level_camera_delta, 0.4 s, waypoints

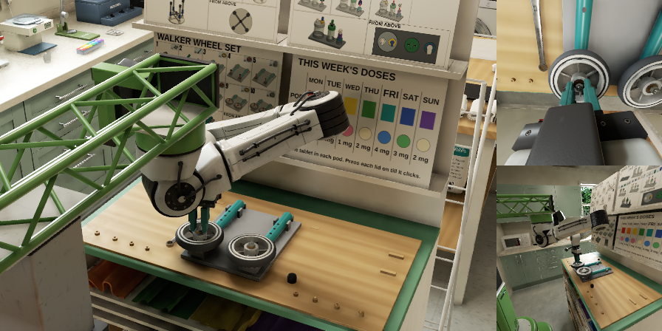R -118 956 1453, 0 100 0, 98 0 -20, 20. Base. Camera 1059, 0 47 88, 100 -1 0

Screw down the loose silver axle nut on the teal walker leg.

R500500500500408499500 B500500500
